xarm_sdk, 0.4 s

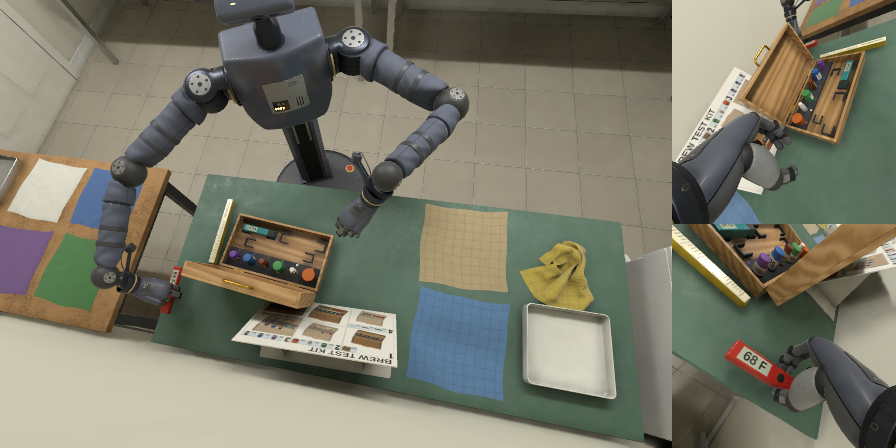R 536 -563 849, 4 -15 -99, 38 92 -12, 23, tips 14 27 124, 24 65 126, 6 65 125, -10 42 57, -22 41 51. L 537 87 1028, 0 0 -100, -36 93 0, 32, tips 15 -23 124, 23 -70 126, 6 -70 125, -10 -40 66, -21 -39 60. Base. Camera 887 46 1960, -36 0 -93, 24 97 -10
right.set_servo_cartesian([536.4, -563.3, 849.2, -173.0, 5.1, 158.0])
right.set_gripper_position(204)
right.move_thumb(14.5, 27.3, 124.3)
right.move_index(24.4, 65.1, 125.7)
right.move_middle(6.5, 65.4, 125.2)
right.move_ring(-10.3, 41.7, 56.8)
right.move_little(-21.8, 41.4, 51.2)
left.set_servo_cartesian([537.2, 87.3, 1027.6, -179.9, 0.0, -159.0])
left.set_gripper_position(280)
left.move_thumb(14.8, -23.2, 124.3)
left.move_index(23.4, -69.9, 125.5)
left.move_middle(5.9, -69.9, 125.3)
left.move_ring(-9.7, -40.3, 66.0)
left.move_little(-21.3, -38.9, 59.6)
base.move(0.0, 0.0, 0.0)

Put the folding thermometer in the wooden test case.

right.set_servo_cartesian([506.4, -554.7, 898.9, -173.0, 5.1, 153.6])
right.set_gripper_position(76)
right.move_thumb(16.6, 47.5, 118.5)
right.move_index(22.7, 54.3, 122.7)
right.move_middle(5.9, 55.5, 121.3)
right.move_ring(-10.6, 42.0, 56.6)
right.move_little(-21.5, 41.5, 50.7)
left.set_servo_cartesian([536.9, 87.5, 1027.7, -179.9, 0.0, -159.0])
left.set_gripper_position(281)
left.move_thumb(14.9, -23.3, 124.3)
left.move_middle(5.8, -69.9, 125.3)
left.move_ring(-9.8, -40.3, 66.2)
left.move_little(-21.1, -38.9, 59.6)
